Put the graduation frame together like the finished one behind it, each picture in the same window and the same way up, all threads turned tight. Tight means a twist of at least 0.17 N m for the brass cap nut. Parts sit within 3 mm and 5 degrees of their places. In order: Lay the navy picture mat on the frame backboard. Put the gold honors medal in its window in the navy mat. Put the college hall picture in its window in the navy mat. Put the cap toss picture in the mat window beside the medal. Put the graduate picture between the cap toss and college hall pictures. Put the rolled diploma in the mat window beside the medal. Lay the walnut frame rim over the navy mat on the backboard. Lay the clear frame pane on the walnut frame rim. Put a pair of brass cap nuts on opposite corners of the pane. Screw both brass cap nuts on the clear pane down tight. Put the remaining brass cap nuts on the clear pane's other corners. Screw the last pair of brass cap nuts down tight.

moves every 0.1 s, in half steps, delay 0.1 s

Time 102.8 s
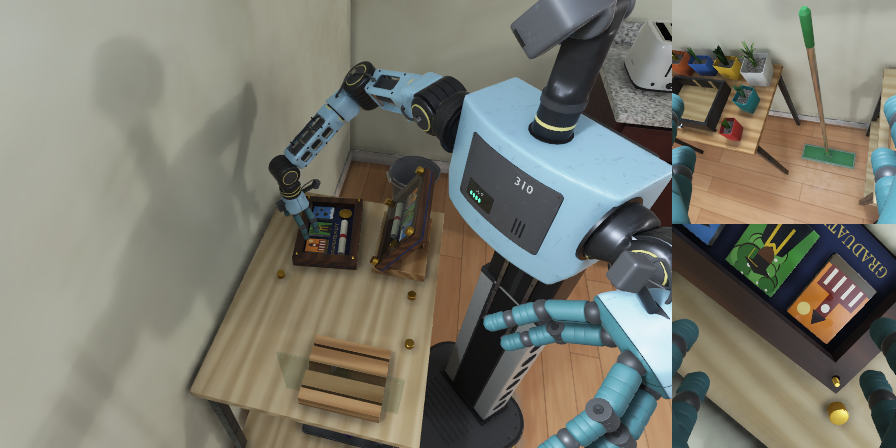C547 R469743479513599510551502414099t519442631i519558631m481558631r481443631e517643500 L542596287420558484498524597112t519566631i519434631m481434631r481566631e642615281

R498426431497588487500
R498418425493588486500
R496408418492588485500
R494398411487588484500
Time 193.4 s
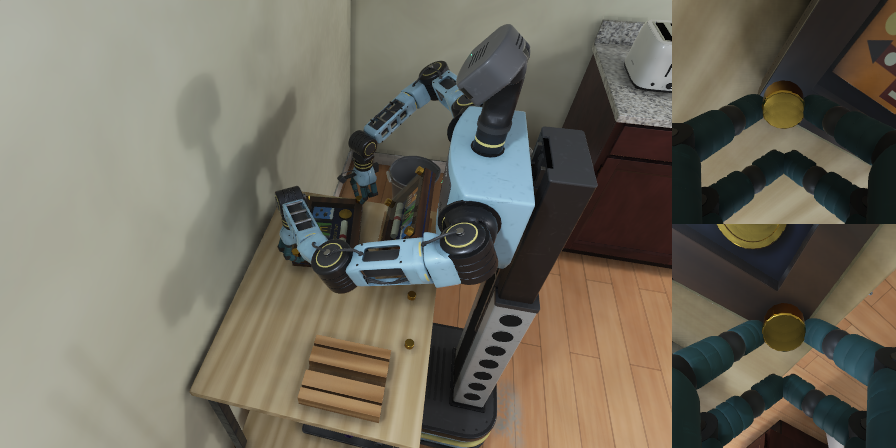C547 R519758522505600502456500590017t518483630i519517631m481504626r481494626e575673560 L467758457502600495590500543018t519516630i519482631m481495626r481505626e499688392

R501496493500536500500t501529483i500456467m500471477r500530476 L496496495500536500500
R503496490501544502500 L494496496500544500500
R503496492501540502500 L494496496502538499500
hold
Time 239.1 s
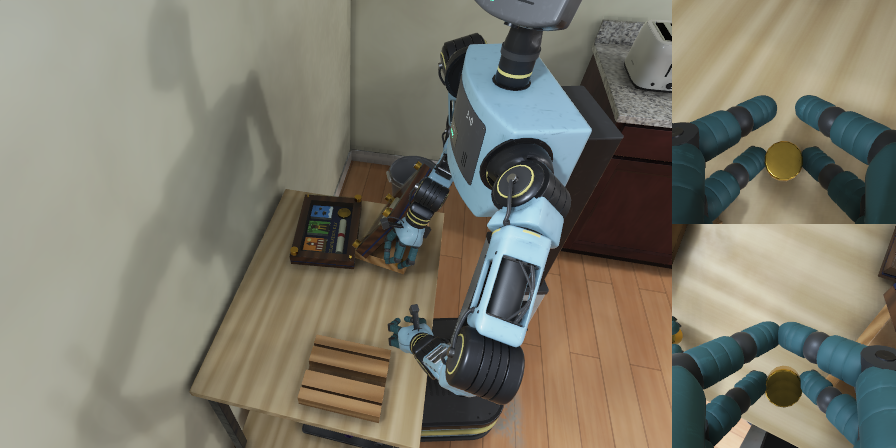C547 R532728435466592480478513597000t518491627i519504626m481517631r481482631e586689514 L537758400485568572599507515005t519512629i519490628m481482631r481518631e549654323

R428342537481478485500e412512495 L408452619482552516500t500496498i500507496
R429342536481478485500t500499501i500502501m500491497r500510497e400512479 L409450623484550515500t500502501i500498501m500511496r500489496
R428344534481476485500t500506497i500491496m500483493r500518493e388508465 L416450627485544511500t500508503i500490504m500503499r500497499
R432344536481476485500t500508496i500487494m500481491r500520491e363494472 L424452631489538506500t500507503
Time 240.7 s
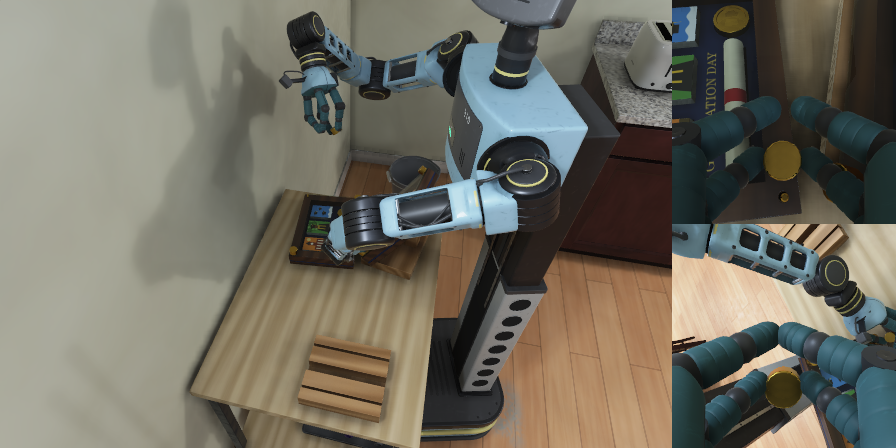C547 R491649465523571433447567552000t518490628i519505627m481517631r481482631e530655539 L508750466518566573597500476000t519508628i519495626m481482631r481517630e514650387

R499644569496496510500t500499500i500502501m500490497r500510497 Lt500502501i500498501m500512496r500490496
R498652561504500517500t500506497i500491496m500483493r500517493 Lt500508503i500490504m500504499r500498499
R497656557508504518500t500508497i500487495m500480492r500520492
R494656557511506521500i500490496r500519492 Lt500501500i500498500m500510496r500493497
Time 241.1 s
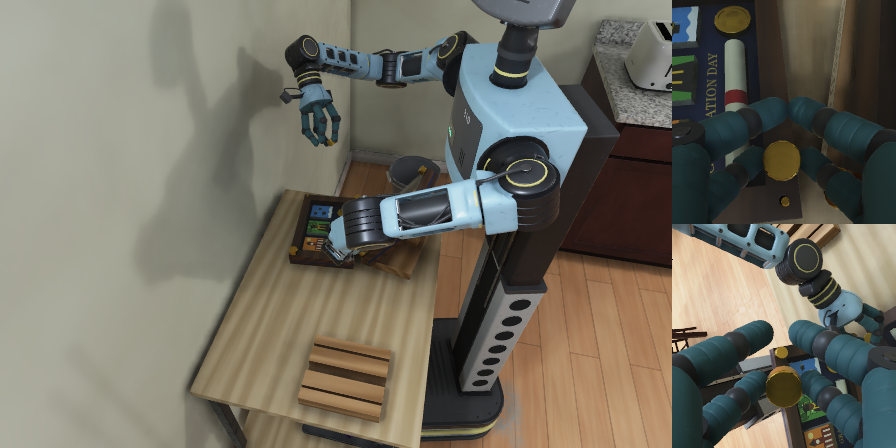C547 R489667475522569431443566548005t518488629i519509628m481517631r481482631e540657546 L508750467518566573597500477002t519511629i519493627m481481631r481517630e514650387

R493656558515508522500i500495498m500481492e564522516 Lt500493497i500509496m500518493r500485494
R487654561517510523500t500498501i500503501m500488496r500512496 Lt500491496i500513494m500520492r500483493
R480652563520510526500t500493503i500510504m500496499r500503499
R473650565521512527500t500494502 Lt500497499i500505498
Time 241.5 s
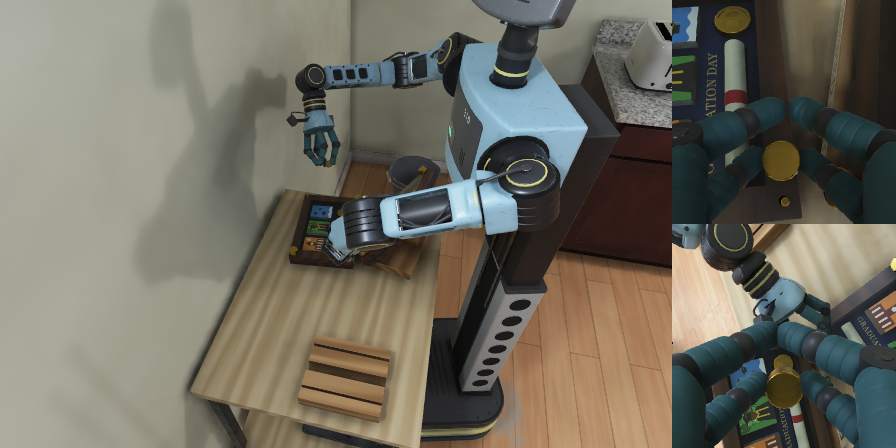C547 R487692484512575435438557554000t518490628i519504626m481517631r481483631e551660549 L508750467518566573597500477000t519508627i519495626m481481631r481516630e514650387

R468648568522512529500t500499500i500502501m500490497r500509497 Lt500502501i500498501m500513496r500491497
R459644571525514529500t500507497i500491496m500483493r500517494 Lt500507503i500490504m500504499r500499500
R452638573527516530500t500508496i500487494m500480491r500520492
R444634576530518530500i500491495r500519492 Lt500501501i500498501m500510497r500493498
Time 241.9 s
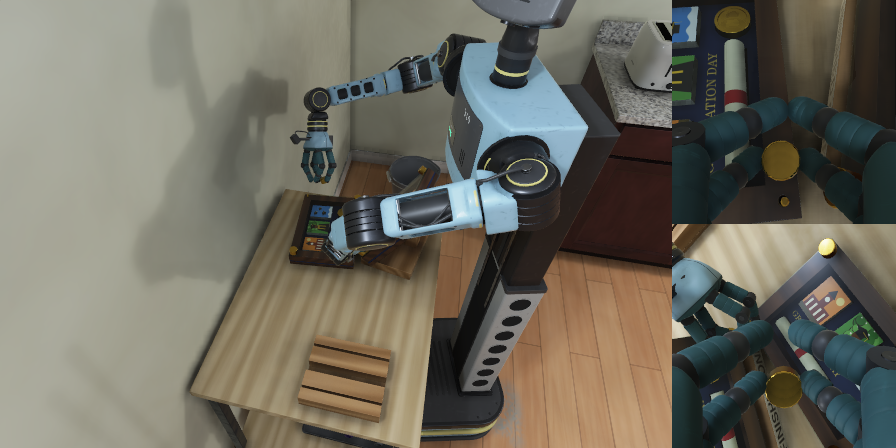C547 R482715495497582443434542563004t518488629i519508628m481517631r481482631e557663549 L508750467518566573597500477001t519511629i519493627m481481631r481516630e514650387

R437628578531518531500t500501499i500497498m500483493r500517493 Lt500494497i500509496m500518493r500486494
R429620581533518533500t500495503i500507503m500493498r500507498 Lt500492496i500513494m500521492r500483493
R426608578531518531500t500493503i500510504m500496499r500504499 Li500509495m500520492r500484493
R431590570529516527500t500495502i500507503m500494498r500505498 Lt500497499i500505498
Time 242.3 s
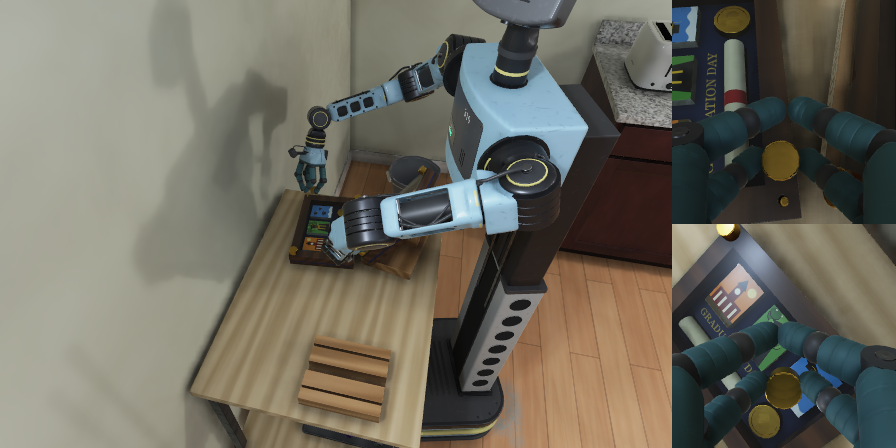C547 R471739509477588458436519574002t518488629i519506627m481517631r481482631e556669544 L508750467518566573597500477000t519509627i519496626m481481631r481515630e514650387

R442570555524514522500t500503499i500497498m500487495r500513495 Lt500502501i500497501m500513495r500491496
R461548537518510516500t500509496i500488494m500480491r500520491 Lt500507503i500490504m500505499r500499500
R475528521512508511500m500481492r500519492
Rt500504498i500493497 Lt500501501i500498501m500510497r500493498
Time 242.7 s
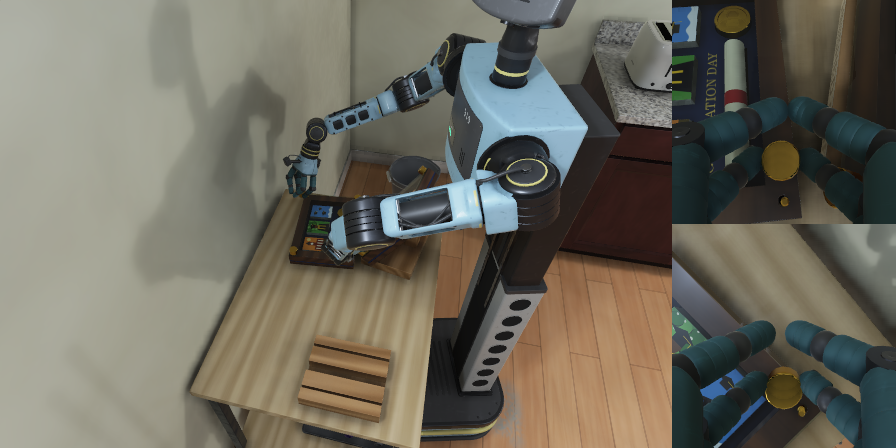C547 R462750519466589471439503579000t518491627i519504626m481517631r481483630e552673539 L508750467518566573597500477006t519513629i519491628m481480631r481516630e514650387

Rt500498501i500502501m500488496r500512496 Lt500493497i500509496m500518493r500486494
Rt500493503i500510504m500496499r500504499 Lt500491497i500512495m500520492r500483493
R499496499 Lt500494497m500520492
Rt500499501i500502501m500490497r500509497 Lt500499499i500503499m500518493r500486494
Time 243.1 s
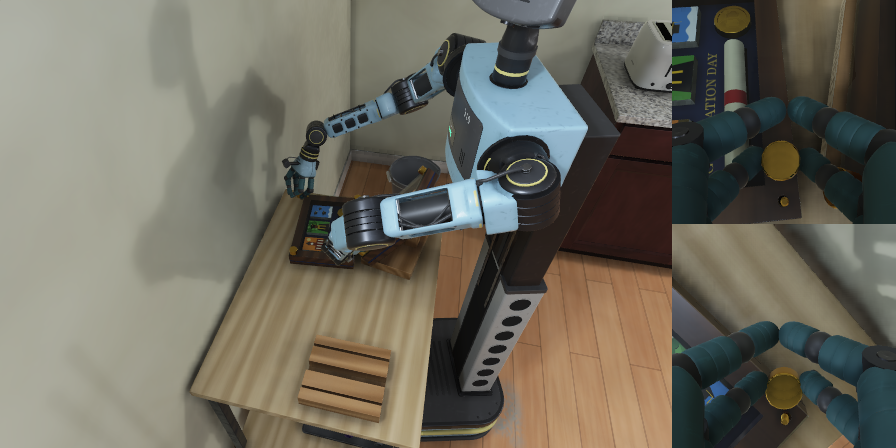C547 R461751519464589473441500580002t518489628i519507627m481517631r481482631e552673538 L508750467518566573597500477000t519508628i519495626m481481631r481515630e514650387

Rt500506497i500491496m500483493r500517493 Lt500505502i500493503m500508498r500496499
Rt500508496i500487494m500480491r500519492 Lt500507503i500490504m500505499r500499500
Ri500491496m500481492 Lt500505502i500493503m500506498r500497499
R510500504503500497500t500503499 L504502490t500497499i500503498m500514495r500490496
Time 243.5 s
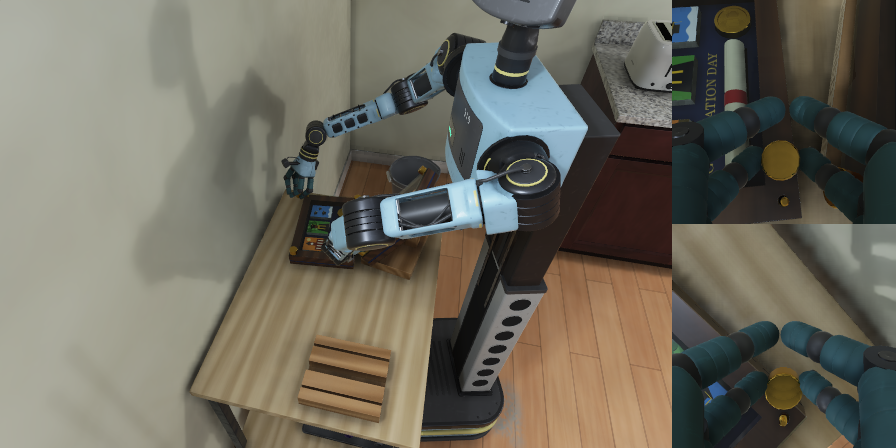C547 R460751520463589473441500581000t518491627i519504626m481516631r481482630e552673538 L508750467518566573597500477008t519513630i519489629m481480631r481516630e514650387

R520502510507500493500t500498502i500502502m500489496r500512496 L502506477t500491496i500512494m500521491r500483493
R528504517511500485500t500493503i500510504m500497499r500504499 L500508467m500520492
R533506520512500484500 L500512459t500496498i500507497
R529506516512500484500t500499500i500502501m500491497r500509497 L503514464t500502501i500498501m500513495r500492497
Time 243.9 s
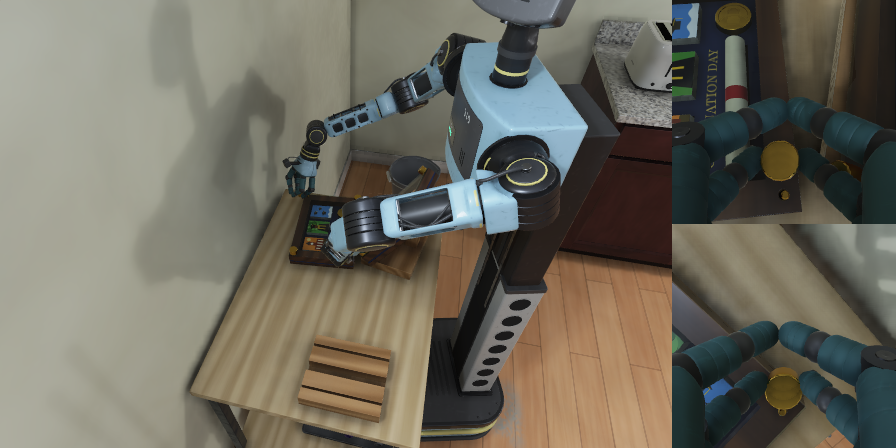C547 R462752521466591475441500581002t518488629i519506627m481517631r481482631e552672539 L507750465518566573597500477000t519508627i519495626m481481631r481515630e514650386

R525508512508500488500t500507497i500491496m500483493r500517493 L503516473t500508503i500490504m500505498r500501500
R516510506t500509497i500488494m500480492r500519492 L506516484t500507503r500501500
R510512504503500497500m500481492 L507514493t500501500i500498501m500512496r500495498
R506512503t500501500i500497499m500483494r500517494 L506514500t500493497i500509496m500519493r500487495
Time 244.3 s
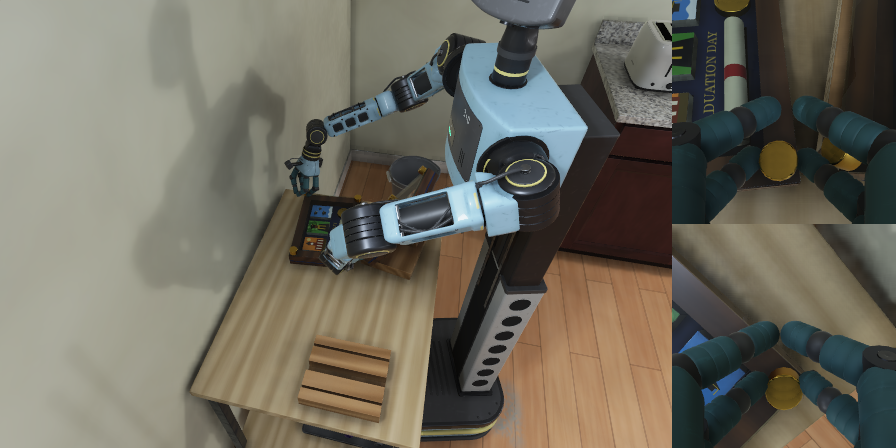C547 R466753523473594480441500581000t518491628i519505626m481517631r481483630e552672540 L507752460518566573597500477009t519514630i519489629m481479631r481515630e514651383

R503512500t500496501i500504502m500490497r500510497 L506514500t500491497i500513495m500521492r500485494
R503510500t500494502i500507503m500494498r500507498 Lt500497499i500506497m500516494r500489496
Rt500490502i500513503m500501499r500500499 Lt500509502i500491502m500505498r500500499
Rt500487502i500517503m500508500r500494500 Lt500516503i500481505m500496500r500509501
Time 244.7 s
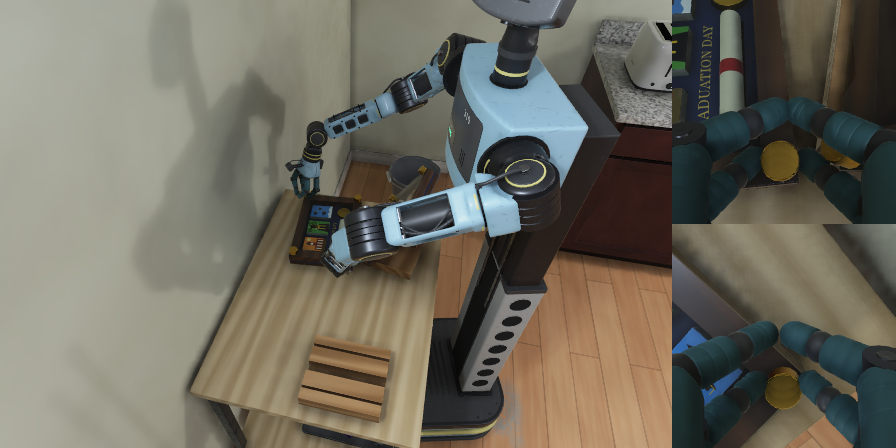C547 R466756524473594480441500581003t518488629i519507627m481517631r481482631e551672539 L507754460518566573597500477000t519508628i519495626m481481631r481515630e515653384

Ri500515502m500509500r500493500 Lt500515503i500481504m500493500r500510501
Rt500494501i500510502r500493501 Li500487503m500493501r500510502
Rr500496500 Lm500496500r500510501
Rm500501500r500499500 Lm500499500r500510501
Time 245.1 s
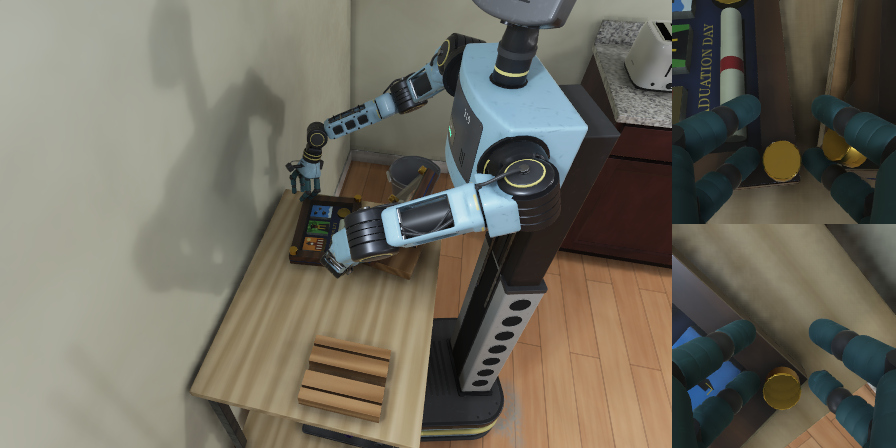C547 R466756524473594480441500580033t518475631i519524631m481525631r481475631e551672539 L507755460517566573597500477032t519525631i519476631m481475631r481521630e515653383

Lr500510501
L506498500
Lr500509501
Lr500509501
Lr500509501
Lr500510501
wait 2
Lr500510502
R504496496
R505494494
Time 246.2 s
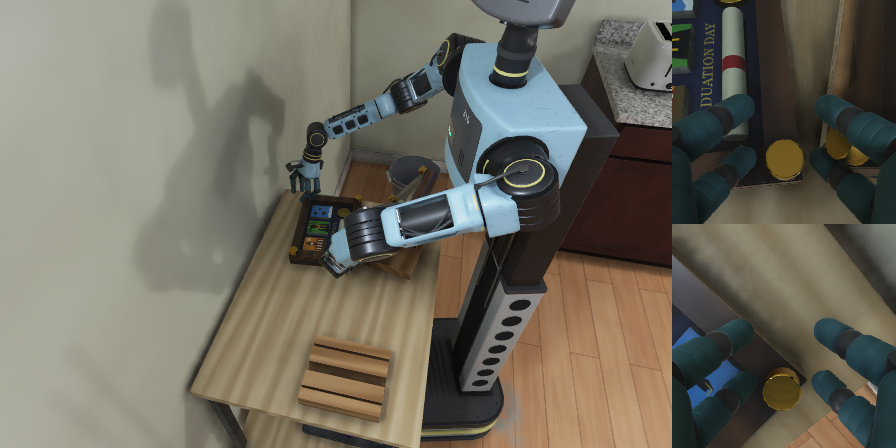C547 R466756524473594480441500580034t518475631i519525631m481526631r481474631e551672539 L506755460517566573597500477034t519525631i519475631m481474631r481525631e515653383

hold
hold
hold
hold
Lr500506500
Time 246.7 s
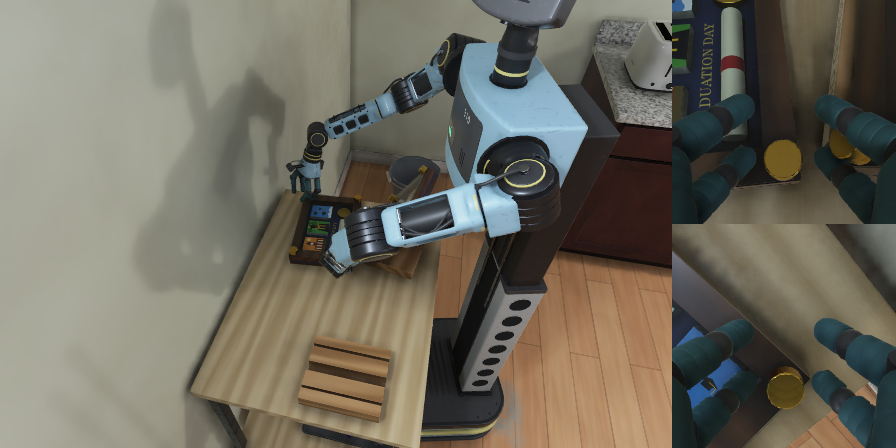C547 R467756524473594480441500580034t518475631i519525631m481526631r481474631e552672539 L507755460517566573597500477034t519525631i519475631m481474631r481529632e515653383

Lr500505500
Lr500504500
Rt500503500i500496500m500497500r500503500 Lt500496500i500504500m500503500r500499500
Rt500505500i500495500m500490500r500510500 Lt500495500i500505500m500510500r500488500
Ri500495500r500507500 Lt500495500i500505500m500510500r500487500
Rt500505500i500495500m500496500r500505500 Lt500495500i500505500m500505500r500492500
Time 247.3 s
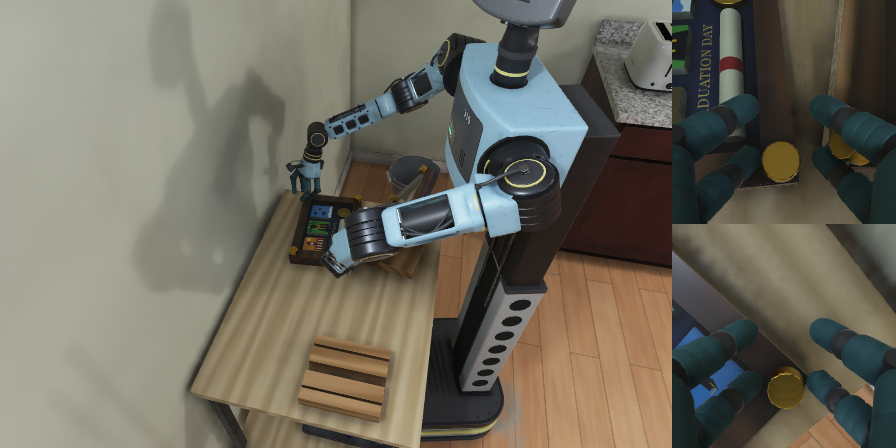C547 R467756524473594480441500580026t518479631i519521631m481520631r481481631e552672539 L507755460517566573597500477025t519521631i519479631m481480631r481521632e515653384

Rt500505500i500495500m500501500r500504500 Lt500495500i500505500m500499500r500494499
Rt500501499i500497499m500497499r500503499 Lt500497499i500506498m500507498r500494498
Rt500505498i500490496m500487496r500511496 Lt500491496i500515494m500518493r500484493
Rt500512494i500480490m500476490r500522490 Lt500485493i500524488m500529487r500474487
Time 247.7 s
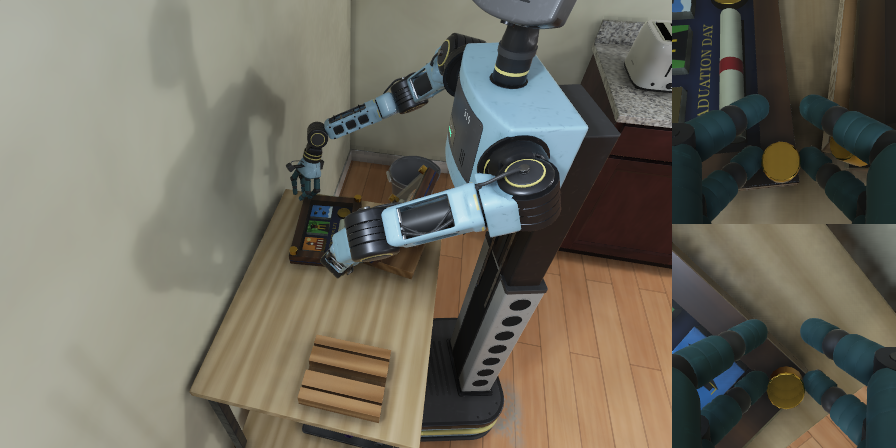C547 R467756524473594480441500580016t518483630i519515630m481519631r481483631e552672539 L507755460517566573597500477011t519515630i519487629m481481631r481516631e515654383

Rt500518492i500473486m500468484r500530484 Lt500485493i500524487m500532484r500471484
Rt500513494i500480489m500469484 Lt500492496i500513492m500530485r500473486
Rt500507497i500489494m500471485r500528486 Lt500497498i500505497m500523489r500479490
Rt501500500i500499500m500480492r500519492 L501498496t500504502i500495502m500514495r500488496
Rt500494502i500508503m500490496r500509496 L495498493t500510503i500487504m500504498r500498499
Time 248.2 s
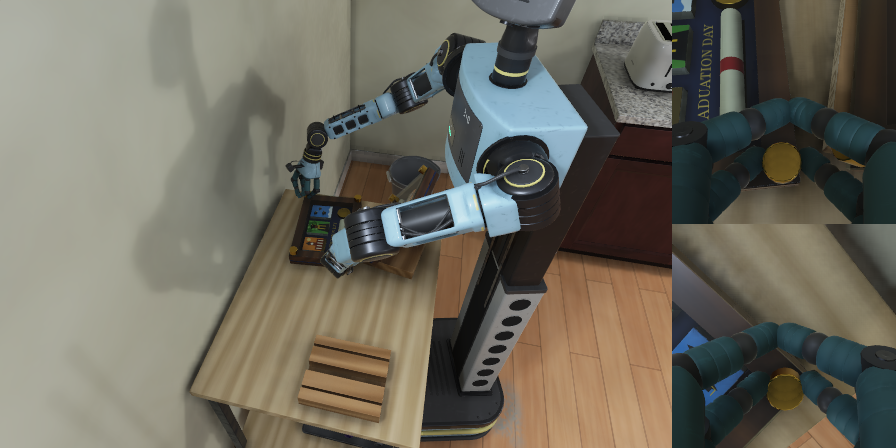C547 R467756524473594480441500580000t518492627i519503625m481517631r481484630e552672539 L507755461517566573597500477000t519509627i519497625m481482631r481516631e515654383

R501498499t500490504i500513505m500496499r500503499 L488498492t500509503i500488504m500505499
R500498500t500493502i500510503m500493498r500505498 L481498488t500501500i500498501m500512496r500490496
R499498499t500505498i500494497m500482493r500517493 L472498486t500490496i500514494m500522490r500477490
R497498500t500515493i500479489m500471485r500528486 L467498483t500483492i500524487m500529484r500467483
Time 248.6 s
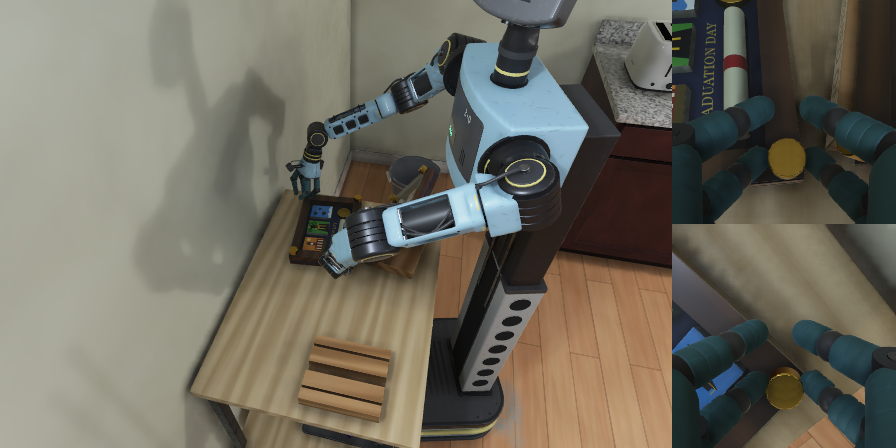C547 R467756524473594480441500580010t519485629i519512628m481517631r481483631e551672538 L505755460518565573597500477005t519513628i519491627m481485630r481519631e516654383

R497498500t500515493i500478488m500469484r500530484 L463498485t500487494i500520489
R497498500t500509496i500486492m500471484r500530484 L463496485t500493497i500510494m500526486r500470484
R497498500t500503499i500495497m500477489r500524489 L461496486t500500501i500501499m500517492r500478490
R496498502t500497502i500504502m500486495r500515495 L463496487t500506503i500492503m500508497r500488496
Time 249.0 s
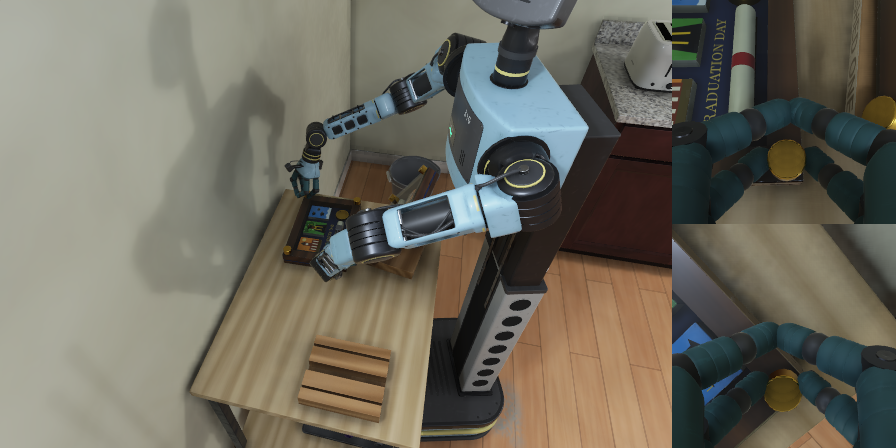C547 R466756524473594480441500581000t519491626i519503624m481515630r481483630e551673538 L499755457518566573597499477000t519509627i519497625m481485630r481518631e516655384

Rt500491504i500513505m500497499r500505499 L466496490t500510503i500486505m500501499r500495498
Rt500491503i500513505m500499499r500504499 L470496491
R497498500t500492502i500512504m500501500r500502499 L478498494t500506502i500490504m500500499r500496499
Rt500492501i500511502m500505500r500497499 L486498495t500507501i500490502m500495500r500501499
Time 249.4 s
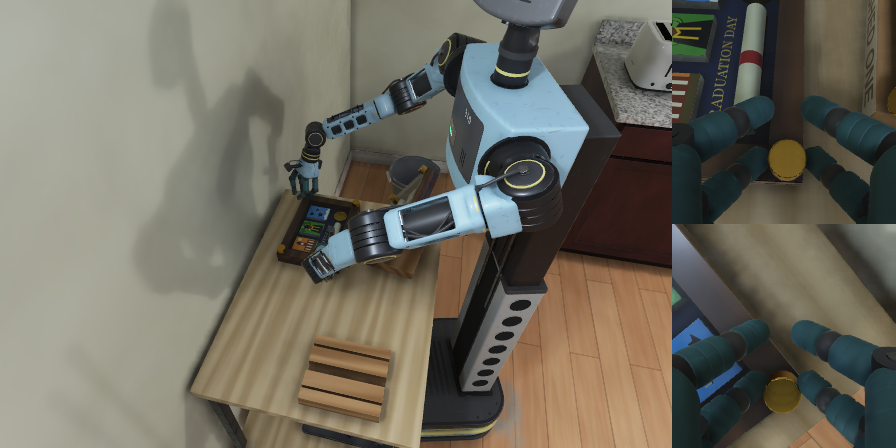C547 R465756524473594480441500581017t519482630i519515629m481517630r481481631e550673538 L494755456518566573597499477018t519519630i519484629m481483630r481520631e517656385

Rt500491501i500512502m500510501r500492500 Lt500509501i500489502m500491501r500506500
R501498499t500492501i500510501m500510501r500492500 Li500491501m500490502r500505500
L501498499m500493501r500503499
Rt500499500i500502500r500497500 Lt500501500
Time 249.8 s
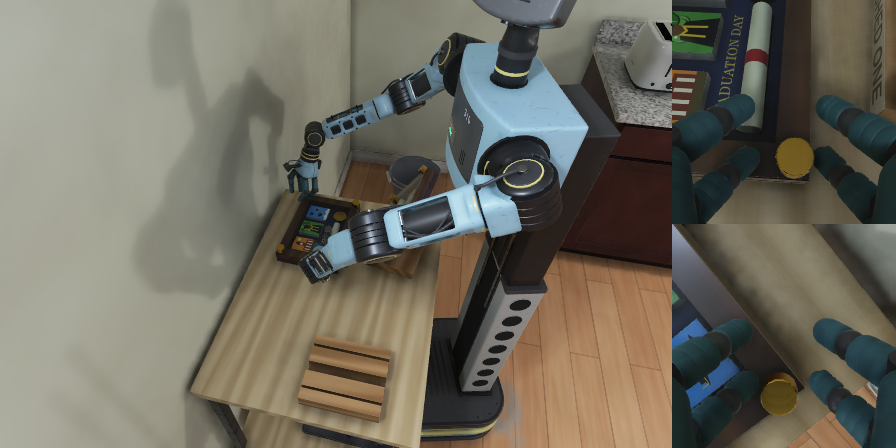C547 R465756524473594480441500581037t519473631i519526631m481526631r481474631e550673538 L493755456517566573597500477037t519527631i519474631m481474631r481527631e517657385

Rr500499500
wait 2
Lr500499500
hold
L504498496
L503498494
hold
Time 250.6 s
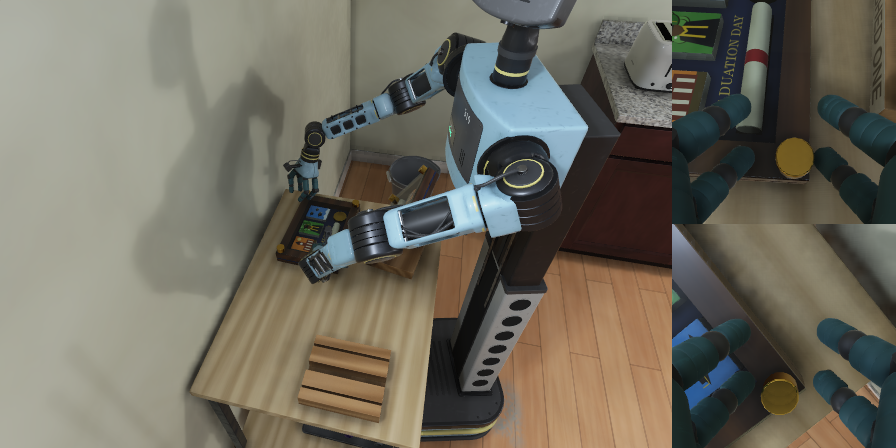C547 R465756524473594480441500580038t519473631i519527631m481527631r481473631e550673538 L493755456517566573597500477038t519527631i519473631m481473631r481527631e517657385

hold
hold
hold
R507496501504500496500 L504498498494478500500
R513496504508500488500 L506498500490456499500
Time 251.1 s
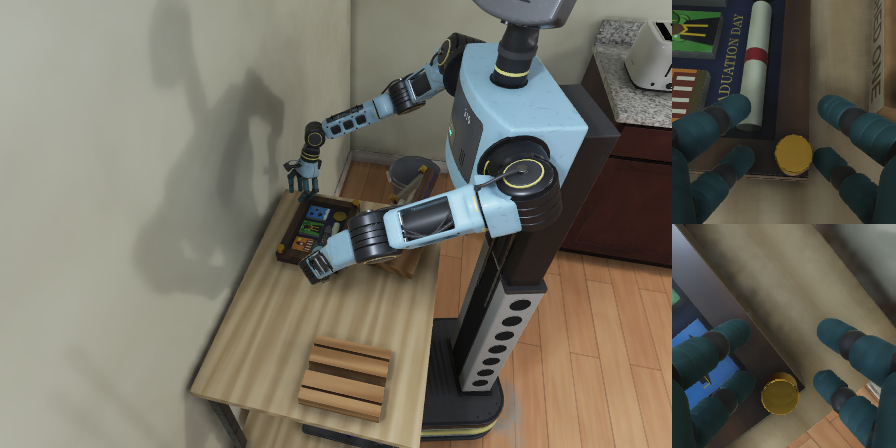C547 R465756524473594480441500580038t519473631i519527631m481527631r481473631e550672538 L493755456517566573597500477038t519527631i519473631m481473631r481527631e517656384

R520494508515500481500 L507496501483428498500
R525492512520500475500 L511498502477410495500
R530494514523500469500 L514496505473400494500e556578397
R535498518525500466500 L511494500467398492500e580606421
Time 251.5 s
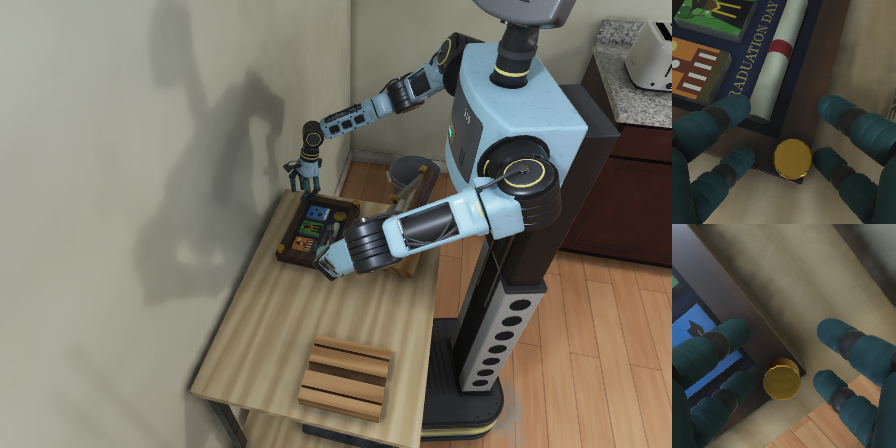C547 R467756525481597486441500580038t519473631i519527631m481527631r481473631e548672538 L493755456496571571600499508038t519527631i519473631m481473631r481527631e516655376

R535502518525500466500 L509492487454414482500e554572474
R529504519526494469500 L506494476441436470500e511520529
R518506516519466479500 L513498474433454455500e481484572
R503504514512432487500 L519504479430466446500
